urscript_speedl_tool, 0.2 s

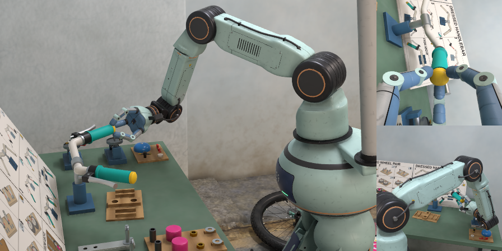R -237 583 1664, -64 1 -77, -55 -71 45, 23, tips 0 -19 146, 17 10 146, -17 10 147. Base. Camera 733, 0 33 94, 100 1 0

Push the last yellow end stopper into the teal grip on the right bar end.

speedl(in_tool([0.000, 0.000, 0.047, 0.00, 0.00, 0.00]), a=5)
rq_move(241)
set_thumb([0.000, 0.000, 0.000])
set_index([0.000, 0.000, 0.000])
set_middle([0.000, 0.000, 0.000])
set_base([0.000, 0.000, 0.00])
